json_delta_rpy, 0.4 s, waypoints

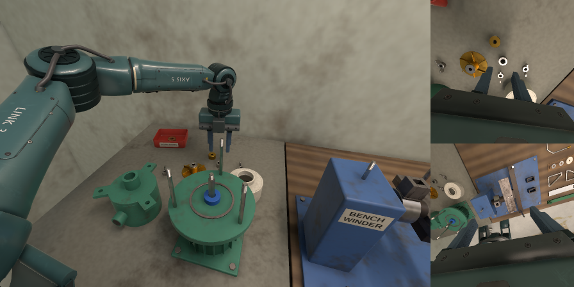R 423 -201 382, 0 0 -100, 0 -100 0, 110. L 554 189 83, 0 0 -100, 26 -97 0, 40. Base. Head 21 34. Camera 112 32 418, 77 30 -57, 36 -93 0

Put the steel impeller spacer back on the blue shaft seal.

{"right": {"position": {"x": -0.2, "y": -0.1, "z": -0.1}}, "left": {"position": {"x": 7.0, "y": 1.4, "z": -74.0}, "rotation": {"roll": 0.0, "pitch": 0.0, "yaw": 0.5}}, "base": {"forward": 0.1, "left": 0.1, "turn_left": 0.0}}
